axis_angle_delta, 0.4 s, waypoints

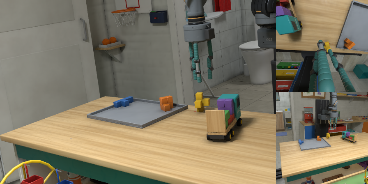R 537 -115 154, 1 0 -100, 76 -65 1, 49. Base. Camera 1923 867 533, -70 -67 -23, -66 74 -12

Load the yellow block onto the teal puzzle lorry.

position: -3.6 -4.7 -4.6; rotation: -0.22 0.82 0.54 0.9
base: 0.0 0.0 0.0
